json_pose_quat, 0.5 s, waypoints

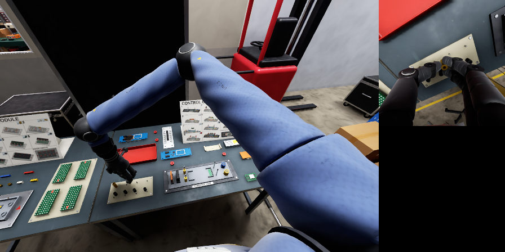R 546 234 82, -3 -7 -100, -51 -86 7, 0, tips 0 -11 176, 15 10 178, -15 12 178. Base. Head -12 43. Camera 139 -15 780, 71 -15 -68, -20 -98 0
{"arm": {"position": [0.546, 0.234, 0.082], "rotation": [0.036, 0.963, -0.266, -0.006], "gripper": 0.000, "thumb": [0.000, -0.011, 0.176], "index": [0.015, 0.010, 0.178], "middle": [-0.015, 0.012, 0.178]}, "base": [0.000, 0.000, 0.000], "head": [-0.202, 0.749]}

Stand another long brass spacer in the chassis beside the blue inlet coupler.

{"arm": {"position": [0.544, 0.037, 0.129], "rotation": [0.037, 0.963, -0.266, -0.007], "thumb": [0.000, -0.007, 0.175], "index": [0.015, 0.007, 0.177], "middle": [-0.015, 0.008, 0.176]}, "base": [0.000, 0.000, 0.001], "head": [-0.204, 0.750]}
